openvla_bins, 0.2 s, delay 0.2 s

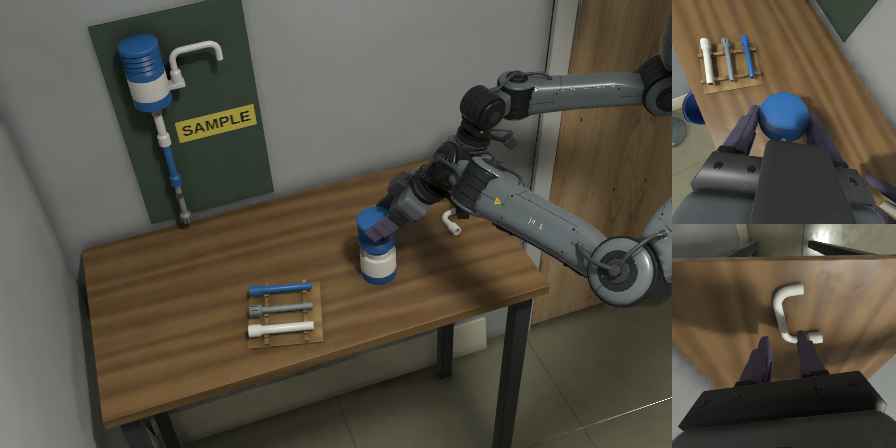R 248 -59 1658, -17 80 58, 46 59 -67, 36. L 82 -8 1483, -58 43 69, 31 -67 68, 68. Base. Camera 1947, -7 -72 -69

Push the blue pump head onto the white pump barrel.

128 128 128 128 128 128 98 129 132 131 130 128 128 158 128 128 128
